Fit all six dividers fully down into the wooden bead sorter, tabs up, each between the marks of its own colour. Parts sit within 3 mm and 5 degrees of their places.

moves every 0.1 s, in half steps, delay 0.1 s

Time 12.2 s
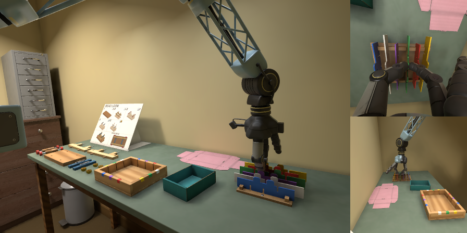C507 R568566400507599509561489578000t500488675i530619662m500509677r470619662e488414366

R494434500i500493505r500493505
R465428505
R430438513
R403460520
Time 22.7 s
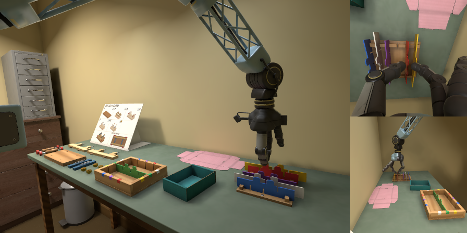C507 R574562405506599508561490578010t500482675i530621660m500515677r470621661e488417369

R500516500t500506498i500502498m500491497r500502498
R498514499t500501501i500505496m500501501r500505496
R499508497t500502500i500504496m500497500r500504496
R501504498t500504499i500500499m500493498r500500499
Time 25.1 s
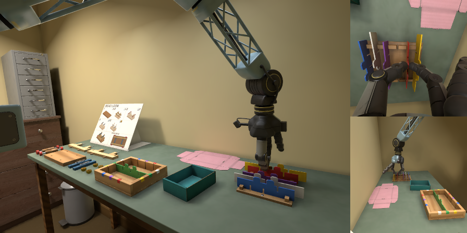C507 R573567405506599508561490578000t500486676i530623658m500510679r470623658e490419369

Rt500511494i500495504m500481490r500495504
Rt500513493i500491507m500479489r500491507
Rt500513494i500492507m500479490r500492507
Ri500492506r500492506
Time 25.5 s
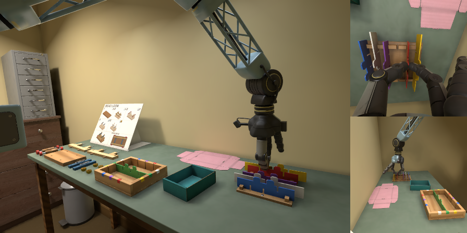C507 R573567405506599508561490578000t500488675i530618663m500508677r470618663e489419369

Ri500492505r500492505
Ri500492505r500492505
Ri500492505r500492505
Ri500492505r500492505
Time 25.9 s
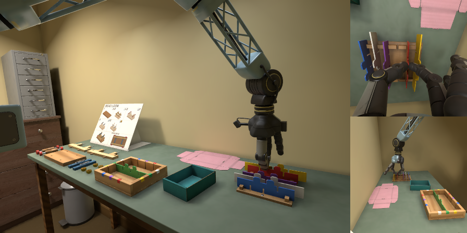C507 R573567405506599508561490578000t500488675i530608670m500508677r470608670e490419369

hold
R500492500
R500480500
R500458500
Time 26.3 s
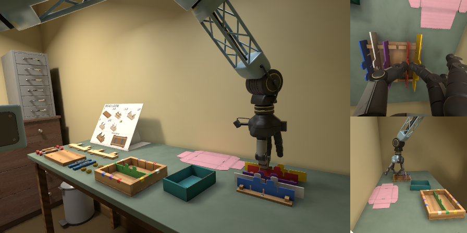C507 R574566405506599508561490578000t500488675i530601674m500508677r470601674e489419369

R498438499
R477430501500510500500
R446434505500522500500
R415452510500532500500
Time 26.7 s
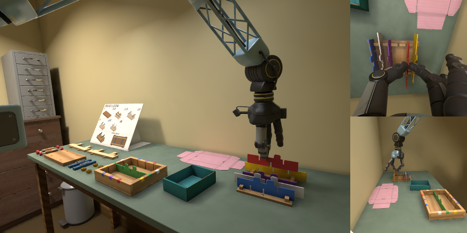C507 R572554405507599508564489576000t500488675i530600674m500508677r470600674e484411368

R398474510499542502500
R389492510499546502500
R387498511499546502500
R384498512500546500500
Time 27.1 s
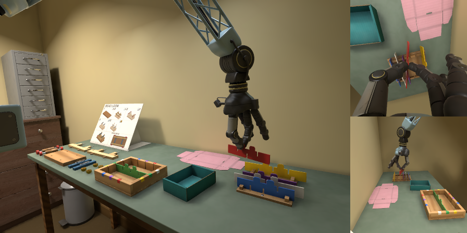C507 R551548407509599507583489555000t500488675i530600674m500508677r470600674e469396374

R386498513500544500500
R387500511501544503500
R387500511501546503500
R389500512499546502500
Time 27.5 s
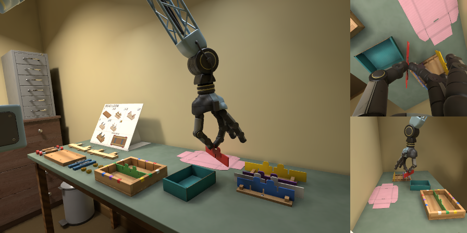C507 R526548409510599504597489523000t500488675i530600674m500508677r470600674e453387382

R386500513499544502500
R389500512500544500500
R391500510500544500500
R391500512500544500500e429482519
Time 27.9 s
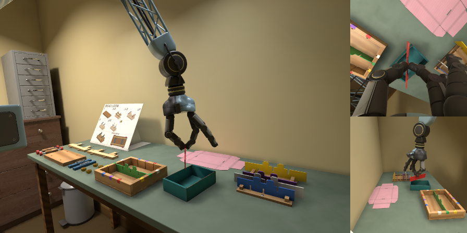C507 R501548411511599502599489488000t500488675i530600674m500508677r470600674e435381389

R391502512500544500500e439480505
R394502509500544500500e436484508
R398504510499542502500e428492520
R410508512499536502500
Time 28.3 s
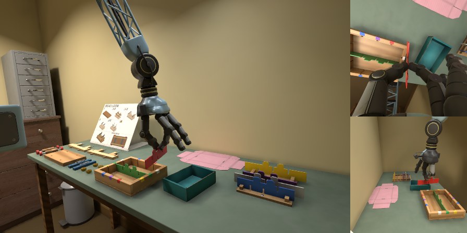C507 R478548413512599498589489456000t500488675i530600674m500508677r470600674e420377392

R430512508500528500500
R457518503500518500500
R482520503
R497516501
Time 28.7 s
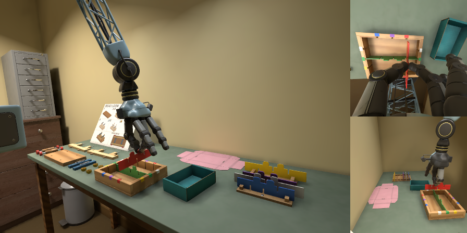C507 R462550415511599496578489438000t500488675i530600674m500508677r470600674e409378397

hold
hold
hold
hold
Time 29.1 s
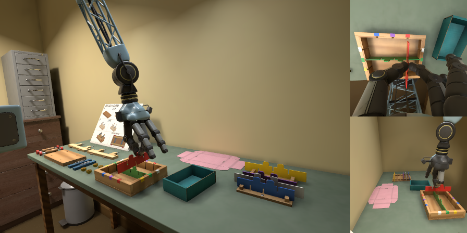C507 R462552415511599496577489438000t500488675i530600674m500508677r470600674e410379398

hold
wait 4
R502504501
R504508501
R505510504
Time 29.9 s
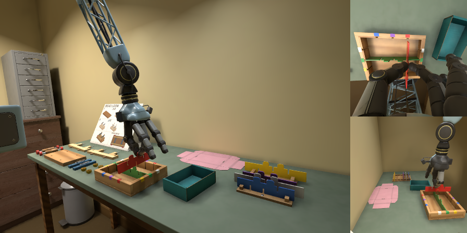C507 R462553415511599496578489438000t500488675i530600674m500508677r470600674e410379398

R505510504
R505510504
R505510504
R505510504
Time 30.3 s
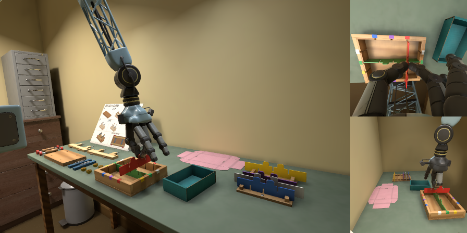C507 R463555416510599496578489438000t500488675i530600674m500508677r470600674e412381400

R504510501
R502510501
R500510500
R498510499
